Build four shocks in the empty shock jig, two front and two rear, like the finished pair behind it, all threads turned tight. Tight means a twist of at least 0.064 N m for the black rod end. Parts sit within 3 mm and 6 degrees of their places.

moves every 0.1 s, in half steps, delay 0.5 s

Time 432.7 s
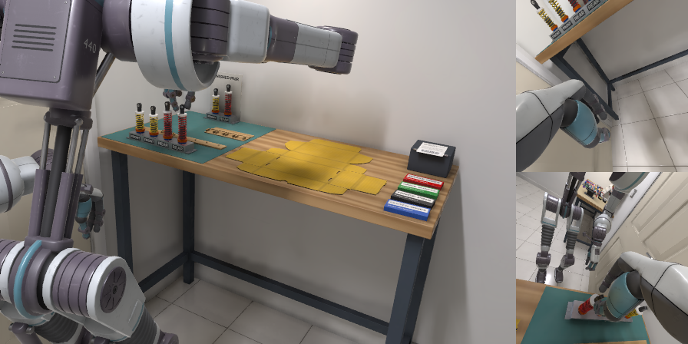C521 R446580599499600501431500428009t522537653i524578655m509554593e550528555 L391659533500600500481500402020t522462653i530422654m506422654e308595423

R504502500500606500500t500504500
R503498501501612502500t500501500i500497499e589498428
R500500500501610502500t501509497i501489496m500500497
R500498500501608502500t502515495i503483494m500499496e581488423
R500498500503598503500t502514496i503486495
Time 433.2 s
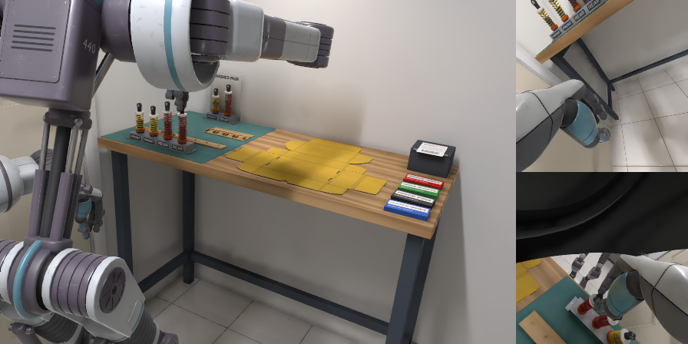C521 R446580599500600500467500405001t522542653i524572655m509554593e539527563 L391659533500600500481500402020t522462653i530422654m506422654e308595423

R501498502503586503500t502514496i503486495m500500496e554476443
R500498500502578504500i502486495m500500496
R500498500503576503500t501513496i501487495m500500496
R500498500503574503500t501511496i501488496m500500496
R500498500503572501500t501510497i501489496m500500496e516500481
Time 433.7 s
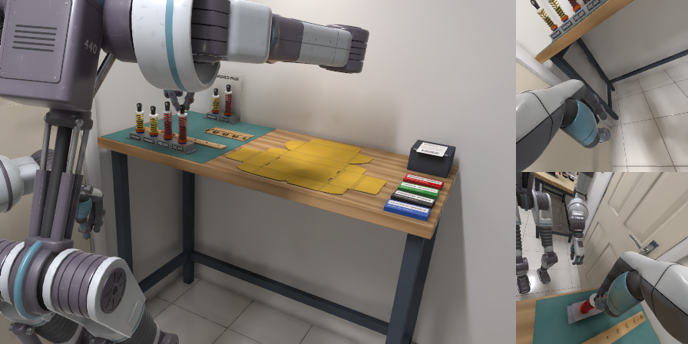C521 R446580599502600499404502473000t521544653i525569655m509554591e559526546 L391659533500600500481500402020t522462653i530422654m506422654e308595423

R500498500503570501500t501509497i501490497m500500496
R500498500503572501500m500500496
R500498500503576501500t501508498i502491497m500501497
R500498500502580499500i501492497
R500498500502588499500t501507498m500502499e461516546
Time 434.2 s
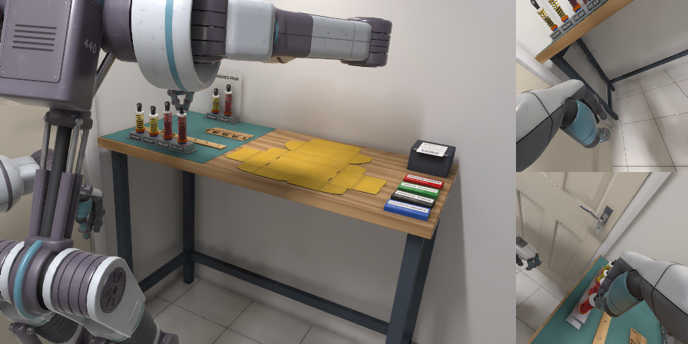C521 R446580599501600499410501544000t522545653i525568655m509554585e569521536 L391659533500600500481500402020t522462653i530422654m506422654e308595423

R498498501502596499500t501507498i501494498m500501499
R499498503502604499500e421518580
R498498501501604497500t501505498i501495498
R500498500502576495500t500502499i500498499e427506565
R499498498502540495500t500499500i499500500e456488540
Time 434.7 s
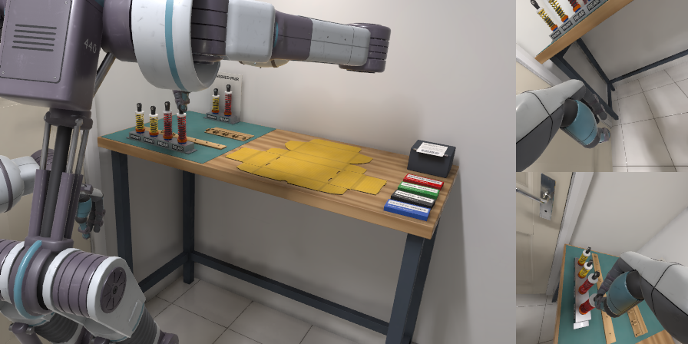C521 R447580599500600499457501590000t522544653i525568655m509555580e567525537 L391659533500600500481500402020t522462653i530422654m506422654e308595423

R502496499500516496500i500501500
Rt500499500
Ri500501500
Rt500497500i499503500
Rt501493500i499509500m500498503
